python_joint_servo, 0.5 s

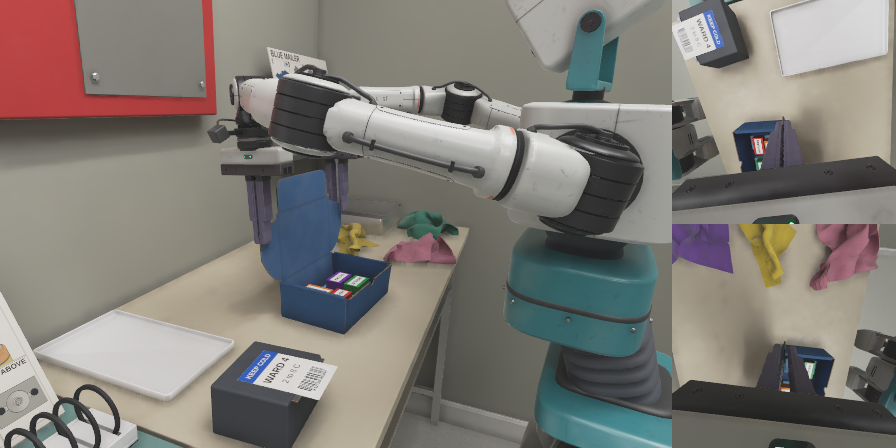R joints 107 13 -109 50 -65 93 -58, 581 -135 181, -8 -1 -100, -99 -6 8, 16. L joints 103 24 -97 63 -76 97 -44, 559 177 181, -8 0 -100, 99 11 -8, 2. Torso joints 377. Base. Camera 33 784 429, 50 -83 -27, -85 -52 3
right.servo_j([1.867, 0.220, -1.900, 0.881, -1.141, 1.628, -1.020])
right.gripper.move(0.016)
left.servo_j([1.798, 0.424, -1.690, 1.107, -1.321, 1.701, -0.776])
left.gripper.move(0.002)
torso.move(0.377)
base.move(0.000, 0.000, 0.000)

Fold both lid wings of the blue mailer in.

right.servo_j([1.872, 0.232, -1.901, 0.907, -1.136, 1.622, -0.957])
right.gripper.move(0.000)
left.servo_j([1.800, 0.438, -1.689, 1.129, -1.317, 1.697, -0.716])
left.gripper.move(0.000)
